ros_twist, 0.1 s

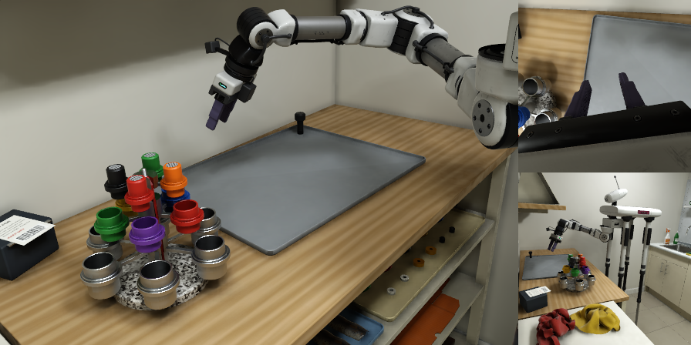R 791 167 204, 45 15 -88, 32 -95 0, 45. Base. Camera 9 853 541, 63 -65 -41, -73 -68 -5

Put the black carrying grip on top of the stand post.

twist: {linear: {x: 0.059, y: -0.225, z: -0.067}, angular: {x: -0.01, y: 0.05, z: -0.17}}
gripper: {position: 0.048}
cmd_vel: {linear: {x: 0.000, y: 0.000}, angular: {z: 0.00}}
